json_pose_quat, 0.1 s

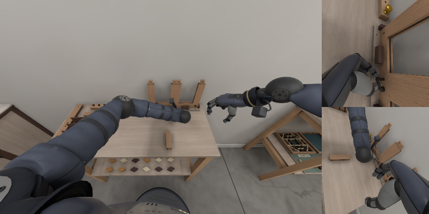R 480 -172 232, 0 0 -100, 54 84 0, 56, tips 15 11 125, 23 82 126, 6 82 125, -10 40 66, -22 39 59. L 661 46 39, 92 -8 -38, 19 -77 61, 2, tips 16 -34 124, 16 -58 126, 7 -45 63, -10 -43 56, -22 -42 51. Base. Head 12 47. Camera 128 16 617, 67 14 -73, 21 -98 0
{"right": {"position": [0.480, -0.172, 0.232], "rotation": [0.000, 0.279, 0.960, 0.000], "gripper": 0.056, "thumb": [0.015, 0.011, 0.125], "index": [0.023, 0.082, 0.126], "middle": [0.006, 0.082, 0.125], "ring": [-0.010, 0.040, 0.066], "little": [-0.022, 0.039, 0.059]}, "left": {"position": [0.661, 0.046, 0.039], "rotation": [0.216, 0.790, 0.259, 0.512], "gripper": 0.002, "thumb": [0.016, -0.034, 0.124], "index": [0.016, -0.058, 0.126], "middle": [0.007, -0.045, 0.063], "ring": [-0.010, -0.043, 0.056], "little": [-0.022, -0.042, 0.051]}, "base": [0.000, 0.000, 0.000], "head": [0.209, 0.821]}

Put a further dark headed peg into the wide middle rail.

{"right": {"position": [0.480, -0.171, 0.232], "middle": [0.006, 0.083, 0.125], "little": [-0.021, 0.039, 0.059]}, "left": {"position": [0.667, 0.048, 0.039], "rotation": [0.216, 0.791, 0.258, 0.511], "gripper": 0.000, "thumb": [0.017, -0.044, 0.121], "index": [0.018, -0.048, 0.122], "middle": [0.007, -0.045, 0.062], "ring": [-0.011, -0.043, 0.056], "little": [-0.022, -0.042, 0.050]}, "head": [0.211, 0.820]}
